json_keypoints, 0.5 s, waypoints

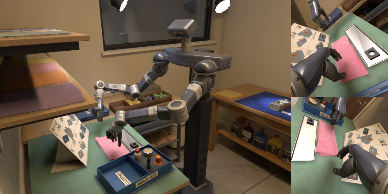R 534 -315 923, 0 0 -100, 53 85 0, 40, tips 15 19 125, 24 74 126, 6 75 126, -10 40 66, -22 39 60. L 552 -15 888, 0 0 -100, -4 100 0, 50, tips 15 -14 125, 23 -79 125, 6 -79 126, -10 -40 66, -22 -39 60. Base. Camera 955 988 1576, -49 -80 -35, -85 53 -3
{"right": {"points": [534.4, -314.7, 1042.9, 518.7, -340.4, 922.9, 550.3, -289.5, 922.9], "thumb": [15.1, 19.3, 124.5], "index": [23.6, 74.0, 125.6], "middle": [6.4, 74.6, 125.6], "ring": [-10.0, 40.4, 65.8], "little": [-21.5, 39.0, 59.9]}, "left": {"points": [552.3, -14.8, 1008.1, 550.8, 20.4, 888.2, 553.5, -49.5, 888.0], "thumb": [14.7, -14.4, 124.6], "index": [23.4, -79.4, 125.4], "middle": [6.2, -79.5, 125.6], "ring": [-9.6, -40.4, 66.4], "little": [-21.6, -38.9, 59.8]}, "base": [0.0, 0.0, 0.000]}

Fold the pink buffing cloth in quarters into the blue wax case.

{"right": {"points": [534.4, -314.6, 1042.9, 518.7, -340.5, 923.0, 550.4, -289.2, 922.9], "thumb": [15.3, 19.1, 124.5], "index": [23.6, 74.4, 125.6], "middle": [6.3, 74.7, 125.6], "ring": [-10.0, 40.5, 65.3], "little": [-21.3, 39.0, 59.9]}, "left": {"points": [553.0, -20.5, 948.3, 552.7, 15.1, 828.5, 553.0, -55.2, 828.2], "thumb": [14.9, -14.2, 124.6], "index": [23.4, -79.6, 125.4], "ring": [-9.7, -40.4, 65.6], "little": [-21.4, -38.9, 59.9]}}
